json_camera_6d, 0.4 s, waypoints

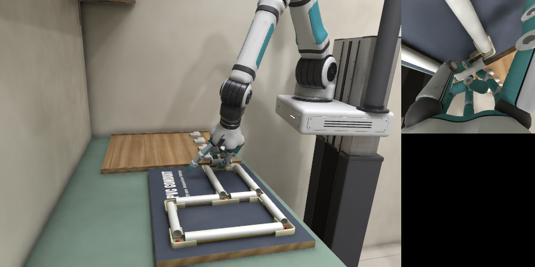R 69 92 889, -10 80 59, -19 -60 78, 25, tips 0 -9 147, 111 -36 130, 13 22 145, -13 23 146, 20 6 93. Base. Camera 387, 3 -96 -28
{"arm": {"position": [0.069, 0.092, 0.889], "rotation": [-0.976, 0.033, -0.214, -0.191, -0.599, 0.778], "gripper": 0.025, "thumb": [0.000, -0.009, 0.147], "index": [0.111, -0.036, 0.130], "middle": [0.013, 0.022, 0.145], "ring": [-0.013, 0.023, 0.146], "little": [0.020, 0.006, 0.093]}, "base": [0.000, 0.000, 0.000]}

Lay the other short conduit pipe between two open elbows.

{"arm": {"position": [0.071, 0.097, 0.890], "rotation": [-0.984, 0.095, -0.149, -0.176, -0.600, 0.780], "gripper": 0.010, "thumb": [0.000, -0.002, 0.143], "index": [0.112, -0.037, 0.129], "middle": [0.014, 0.017, 0.144], "ring": [-0.012, 0.018, 0.143], "little": [0.020, 0.006, 0.093]}, "base": [0.000, 0.000, 0.000]}
